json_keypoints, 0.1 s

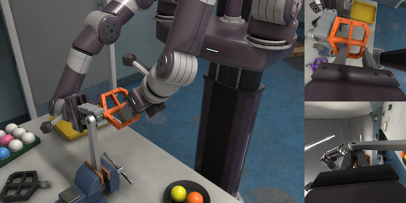R 534 21 253, 1 95 31, 3 31 -95, 18. L 450 44 240, 0 -64 -77, -100 0 0, 45. Base. Camera 816 495 614, -60 -62 -51, -72 69 1
{"right": {"points": [532.9, -93.1, 216.1, 532.9, 15.2, 271.1, 534.1, 27.0, 234.7]}, "left": {"points": [449.9, 121.0, 332.6, 417.6, 44.0, 240.4, 482.9, 44.2, 240.5]}, "base": [0.0, 0.0, 0.000]}

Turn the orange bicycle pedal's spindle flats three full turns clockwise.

{"right": {"points": [533.7, -98.5, 213.2, 532.0, 6.7, 276.7, 534.8, 23.7, 226.3]}, "left": {"points": [450.5, 121.9, 332.2, 423.1, 44.0, 240.8, 478.7, 44.6, 240.5]}, "base": [0.0, -0.1, -0.001]}
